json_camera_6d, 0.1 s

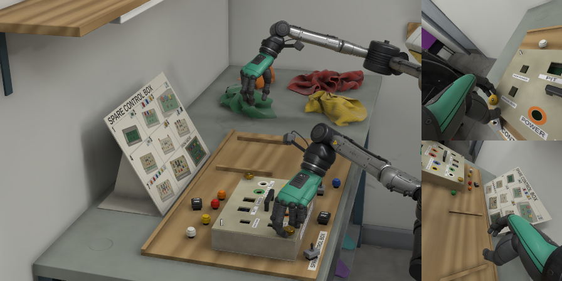R 144 -128 2154, 2 92 39, -77 26 -58, 37, tips 15 21 124, 23 72 125, 6 73 125, -10 40 66, -21 39 60. L 181 199 1611, 2 92 39, 74 -27 61, 35, tips 15 -22 125, 24 -72 126, 6 -72 126, -10 -40 66, -21 -39 60. Base. Camera 898, -2 -92 -38
{"right": {"position": [0.144, -0.128, 2.154], "rotation": [0.634, 0.290, -0.717, -0.773, 0.260, -0.578], "gripper": 0.037, "thumb": [0.015, 0.021, 0.124], "index": [0.023, 0.072, 0.125], "middle": [0.006, 0.073, 0.125], "ring": [-0.010, 0.040, 0.066], "little": [-0.021, 0.039, 0.060]}, "left": {"position": [0.181, 0.199, 1.611], "rotation": [-0.668, -0.273, 0.693, 0.744, -0.274, 0.609], "gripper": 0.035, "thumb": [0.015, -0.022, 0.125], "index": [0.024, -0.072, 0.126], "middle": [0.006, -0.072, 0.126], "ring": [-0.010, -0.040, 0.066], "little": [-0.021, -0.039, 0.060]}, "base": [0.000, 0.000, 0.000]}

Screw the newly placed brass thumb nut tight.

{"right": {"position": [0.144, -0.128, 2.154], "rotation": [0.632, 0.289, -0.719, -0.774, 0.259, -0.577], "gripper": 0.037, "thumb": [0.015, 0.021, 0.124], "index": [0.023, 0.073, 0.125], "middle": [0.006, 0.073, 0.125], "ring": [-0.010, 0.040, 0.066], "little": [-0.021, 0.039, 0.059]}, "left": {"position": [0.182, 0.200, 1.610], "rotation": [-0.668, -0.273, 0.693, 0.744, -0.275, 0.609], "gripper": 0.035, "thumb": [0.015, -0.022, 0.125], "index": [0.024, -0.072, 0.125], "middle": [0.006, -0.072, 0.126], "ring": [-0.010, -0.040, 0.065], "little": [-0.021, -0.039, 0.060]}, "base": [0.000, 0.000, 0.000]}
